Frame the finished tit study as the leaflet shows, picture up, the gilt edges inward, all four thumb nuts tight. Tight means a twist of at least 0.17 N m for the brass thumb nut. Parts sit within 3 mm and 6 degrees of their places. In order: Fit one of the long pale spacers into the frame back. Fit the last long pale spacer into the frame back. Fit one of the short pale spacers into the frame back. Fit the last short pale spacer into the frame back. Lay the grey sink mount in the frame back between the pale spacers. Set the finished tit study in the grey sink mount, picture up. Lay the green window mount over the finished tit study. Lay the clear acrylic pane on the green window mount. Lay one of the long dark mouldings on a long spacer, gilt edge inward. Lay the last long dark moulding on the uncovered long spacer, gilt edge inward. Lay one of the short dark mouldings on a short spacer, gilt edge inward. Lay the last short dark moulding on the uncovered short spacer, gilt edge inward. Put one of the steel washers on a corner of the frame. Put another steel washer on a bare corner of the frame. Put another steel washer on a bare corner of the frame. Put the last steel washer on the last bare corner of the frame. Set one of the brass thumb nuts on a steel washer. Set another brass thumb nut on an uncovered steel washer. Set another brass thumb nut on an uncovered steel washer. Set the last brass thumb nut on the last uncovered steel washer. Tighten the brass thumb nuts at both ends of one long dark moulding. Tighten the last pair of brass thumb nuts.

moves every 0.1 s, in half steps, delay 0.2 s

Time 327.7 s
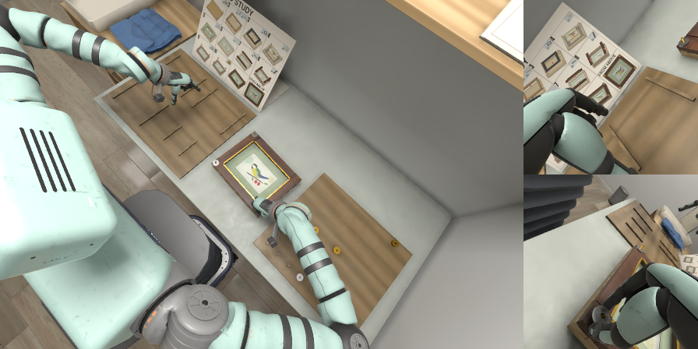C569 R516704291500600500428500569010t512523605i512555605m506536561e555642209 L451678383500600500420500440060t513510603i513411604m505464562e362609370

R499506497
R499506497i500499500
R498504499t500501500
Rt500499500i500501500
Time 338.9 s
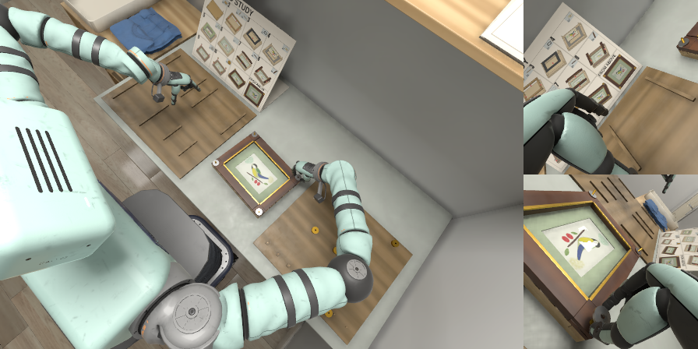C569 R550702322500600500427500569009t512523604i513554606m505536558e556631241 L451678383500600500420500439060t513510603i513411604m505464562e362609370

Ri500497499
Rt500502500m500500501
Ri500498500m500500502
Rt500502500
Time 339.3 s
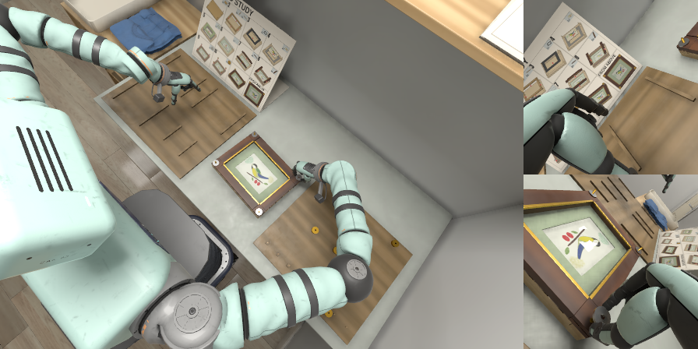C569 R551702322500600500427500569010t512523604i513554605m505536558e556631241 L451678383500600500420500440060t513510603i513411604m505464562e362609370

R498498499m500500502
R498500499
Ri500498499
Rm500500501
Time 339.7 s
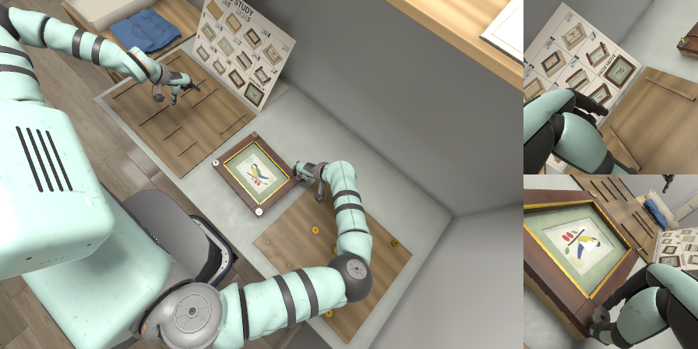C569 R550702322500600500427500569010t512523605i512554606m505536560e556631241 L451678383500600500420500440060t513510603i513411604m505464562e362609370

R498498499e498512499
R497500501e498516499
R498500499e499512502
Rt500501500
